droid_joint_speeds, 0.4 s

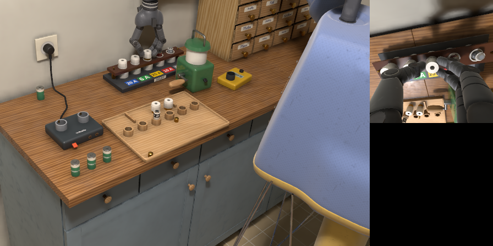R joints 117 30 -122 100 -68 20 -85, 799 -166 956, 0 1 -100, -47 -88 -1, 23, tips 0 -23 176, 15 22 177, -15 22 178. Torso joints 627. Camera -201 1221 1817, 41 -71 -57, -83 -55 9

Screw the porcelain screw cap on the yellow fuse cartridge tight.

[-0.08, 0.04, 0.13, -0.02, -0.12, -0.05, 1.65, 0.95, 0.000, 0.000, 0.000, 0.000, 0.000, 0.000, 0.000, 0.000, 0.000, 0.001]
